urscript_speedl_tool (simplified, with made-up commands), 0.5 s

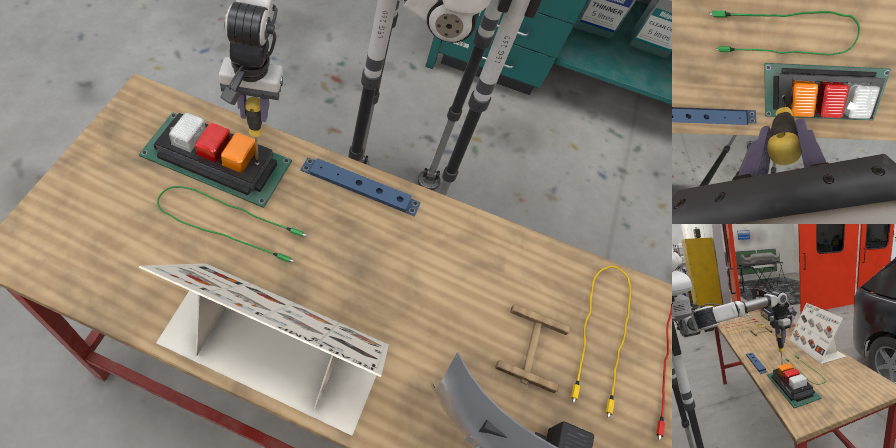R -95 885 784, 0 100 1, -99 0 13, 31. Base. Camera 1106, 7 86 51, 100 -8 0

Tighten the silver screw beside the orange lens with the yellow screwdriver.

speedl(in_tool([0.000, 0.000, 0.000, 0.02, 0.01, 1.88]), a=5)
rq_move(205)
set_base([0.000, 0.000, 0.000])
